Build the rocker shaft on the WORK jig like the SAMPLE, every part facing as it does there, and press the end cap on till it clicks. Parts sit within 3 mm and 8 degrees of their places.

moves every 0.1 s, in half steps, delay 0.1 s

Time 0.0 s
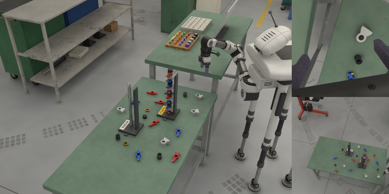C535 R597792742500600500509500400110e663775785

hold
R499500499
R493496499502500504500
R483488495500498511500
R470478491499496518500
R457468485501494525500
R445456479501494534500
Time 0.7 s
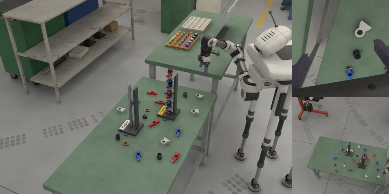C535 R593790741494600500510501400110e662775785

R437440474502492542500
R428424472501490550500
R422408466501490555500
R419390464501488561500
R421372459498488567500
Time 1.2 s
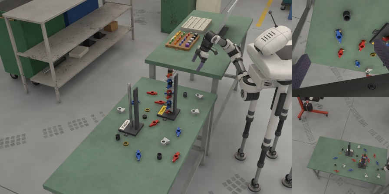C535 R577774734458591499516507401110e655773783

R423356459499488572500
R429342459497490577500
R435330461497492579500
R443324464499494581500
R453324468500496582500e470494486
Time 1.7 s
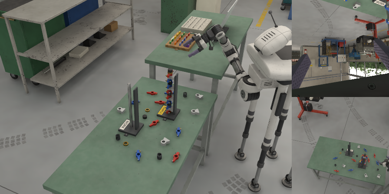C535 R558737725414550493517516403110e647771780

R463330469503496582500e475494488
R475338466506494582500e478494488
R486350457512492579500e480496489
R499366445517490579500e481496488
R513384430524486577500e483496489
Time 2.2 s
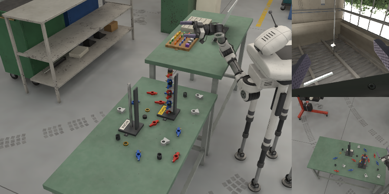C535 R550696716402485489507529405110e640769776

R529404413533482574500e483496489
R548424395541478571500e481496488
R566444379548476569500e481496488
R581468368556476566500e480494487
R592494362563476564500e480494487
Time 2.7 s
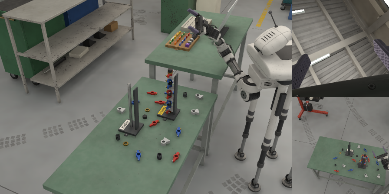C535 R558672693431438462494557418110e636767773

R599520363569478564500e481496485
R598546370575482561500e481496485
R590570382577488558500
R578588398577492555500e480494484
R556602416578498551500e481494482
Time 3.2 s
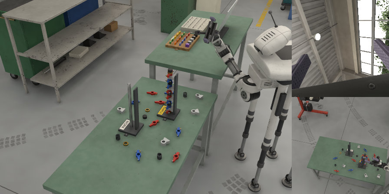C535 R582678660472450418466585459110e632764769

R532610437578504545500e481494482
R507612460577512541500e484492482
R487610482572518537500e485492484
R469600501569522534500e487492485
R455588519565528530500e485492484
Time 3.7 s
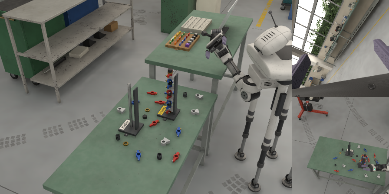C535 R589704646477502403434574517110e628763765

R446574535559532525500e488492483
R441560549553536522500e490494485
R441546557549536518500e490492485
R444534563545538517500e491492486
R450522566539538514500e492492488
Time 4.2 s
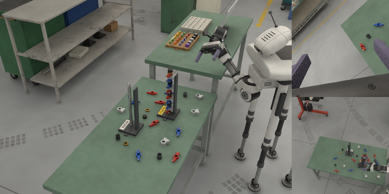C535 R576722655449539424434538564110e625762761

R456512568532538513500e494492489
R463506567526536510500e495494490
R470500562523534508500e495494490
R475498556519530506500e495494490
R482494552516526506500e497496492
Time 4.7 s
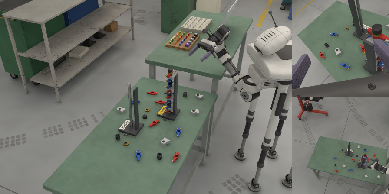C535 R565725672425550456456512589110e623760759

R486496544512522505500e497498494
R491494533510518504500e497496494
R494496524506514503500e498496496
R496498516504508501500e500498497
R498500509
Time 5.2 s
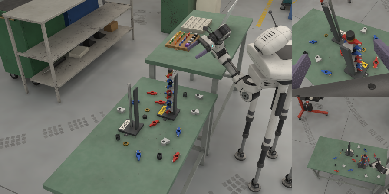C535 R562723682417550476472501596110e622759757

hold
hold
hold
R501494499
R501486499e500486500
R500474500e499474501
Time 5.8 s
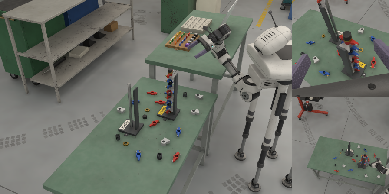C535 R562723683417550477474500596110e622759757

R500464500e499462501
R500456500e500456500
R500448500e500450497
R500442500e501446496
R500446500e501448496
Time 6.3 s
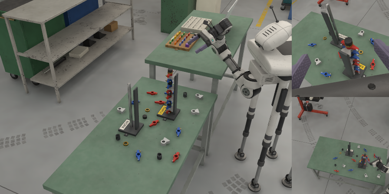C535 R562713683417550477473500596110e622750757

R500452500e501452499
R500456500e500456500
R500458500e500456500
R500456500e500456500
R500458500e499456501
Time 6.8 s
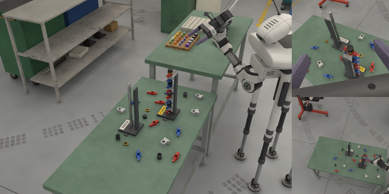C535 R562701683417550477473500596110e622738756

R500454500e499454501
R500454500e500454500
R500454500e500456500
R500456500e500456500
R500454500e500454500
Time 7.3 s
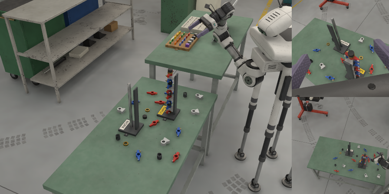C535 R562690683417550477473500596110e622726756

R500454500e501454501
R500454500e500454500
R500456500e500456500
R500458500e500458500
R499458501e500458500
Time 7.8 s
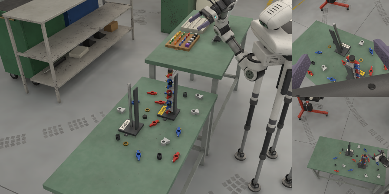C535 R562678683417550477473500596110e622715756

R499458501e500458500
R500458500e500458500
R500460500e500458500
R500460500e499458501
R500466500e497462506
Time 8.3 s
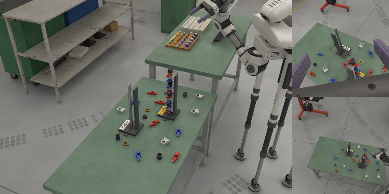C535 R562668683417550477473500596110e622704756

R500476500e497472506
hold
R500498500
hold
hold
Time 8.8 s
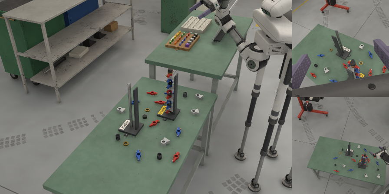C535 R562663683417550477473500596110e622699757

hold
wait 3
B500502499
B500504499
B501506498
B501506498
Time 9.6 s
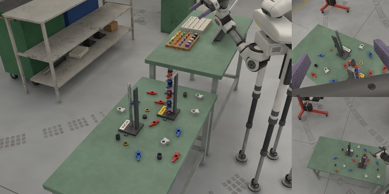C535 R562663683417550477474500596110e622699757

B501508497
B501509497
B502511497
B502512497
B502513496
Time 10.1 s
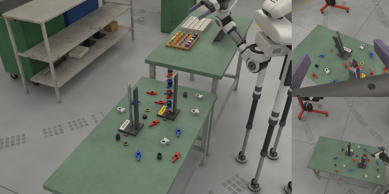C535 R561663680416550478475500597110e622699753

B502515495
B502516494
B502518494
B503519494
B503520494
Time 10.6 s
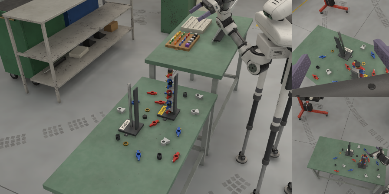C535 R560663675416550480476500597110e623699748

B503521493
B503523492
B503524492
B504526492
B504527492
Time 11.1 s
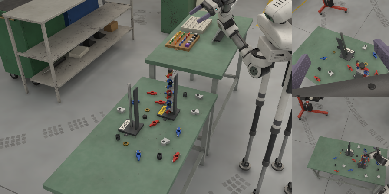C535 R559663668415550482479500598110e623699739

B504528491
B504529490
B504530490
B504531490
B505532489
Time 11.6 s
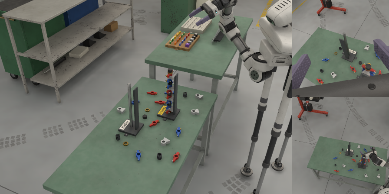C535 R557663659415550484482500598110e623699729

B505534489
B505535488
B505536489
B505537488
B505538488
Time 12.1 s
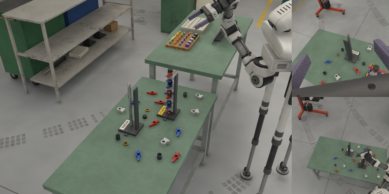C535 R554663648414550488486500599110e623699716

B506539487
B506539487
B506540487
B506541487
B506543486
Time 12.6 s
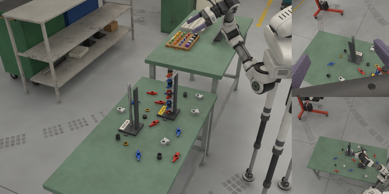C535 R550663637414550492490500600110e622699701

B506544486
B506544485
B507544485
B507545485
B507546485
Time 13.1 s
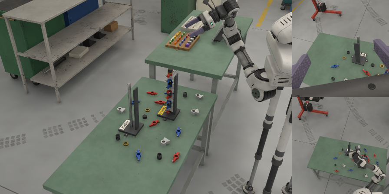C535 R545663624414550496495500600110e621699684

B507547485
B507547485
B507548485
B507548484
B507549484
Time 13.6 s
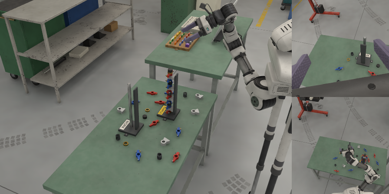C535 R539663610413550501501500600110e618699666

B507549484
B507550484
B507550484
B507550484
B508550483
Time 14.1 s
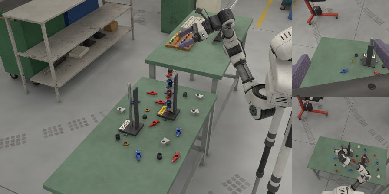C535 R532663596414550506506500600110e614699648

B508551483
B508551483
B507551484
B507551483
B507551483
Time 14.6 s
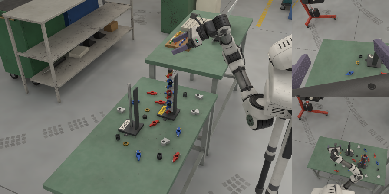C535 R524663582414550511512500599110e609699629

B508551483
B508552484
B508552484
B507551483
B507551483
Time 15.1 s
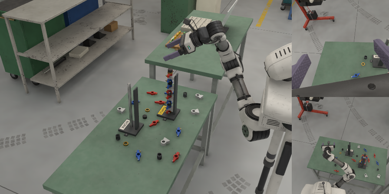C535 R515663568415550516518500598110e602699610

B508551483
B508551484
R499500499 B508550484
B507550484
B507550483
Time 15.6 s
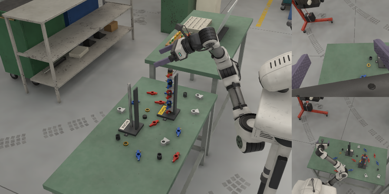C535 R506663555416550520524500597110e595699592

B507550483
B507549484
B507549484
B507548485
B507548484
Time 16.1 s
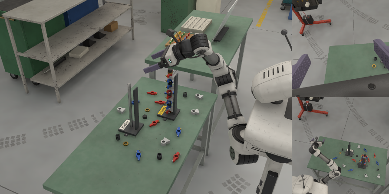C535 R496662543417550525529500596110e587699575

B507547485
B507547485
B507546485
B507545485
B507544485
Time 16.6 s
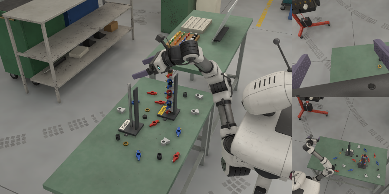C535 R486663532419550530534500594110e578699559

B506544486
B506543486
B506542486
B506541486
B506541487
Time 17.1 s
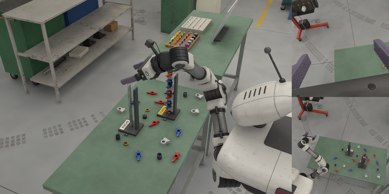C535 R476662523420550534539500592110e570699545

B506540487
B506539488
B505538488
B505537488
B505536488
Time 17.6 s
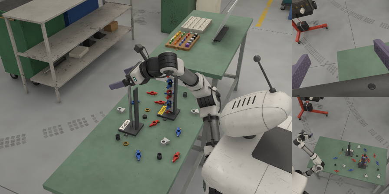C535 R466663515422550537543500590110e561699533

B505535489
B505533489
B505532489
B504531490
B504531490
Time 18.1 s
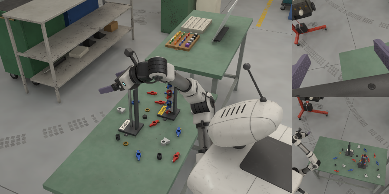C535 R458662508423550540546500589110e553699522

B504529491
B504528491
B504526491
B504526491
B503524492
